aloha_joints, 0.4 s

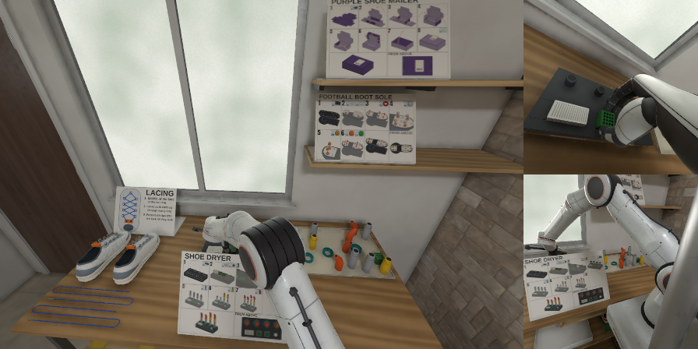R joints -37 44 84 -64 45 81, 697 362 93, 3 0 -100, 96 -28 3, 38, tips 21 33 177, 34 88 178, 9 96 177, -14 61 79, -31 60 72. Torso joints 538. Base. Camera 33 166 853, 89 7 -46, 8 -100 0
[-0.651, 0.769, 1.470, -1.123, 0.784, 1.412, 0.28, 0.021, 0.033, 0.177, 0.034, 0.088, 0.178, 0.009, 0.096, 0.177, -0.014, 0.061, 0.079, -0.031, 0.060, 0.072, 0.538, 0.000, 0.000, 0.000]

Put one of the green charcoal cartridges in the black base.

[-0.652, 0.785, 1.468, -1.137, 0.775, 1.435, 0.17, 0.022, 0.048, 0.174, 0.032, 0.080, 0.176, 0.009, 0.092, 0.176, -0.014, 0.061, 0.079, -0.031, 0.060, 0.072, 0.538, 0.000, 0.000, 0.000]
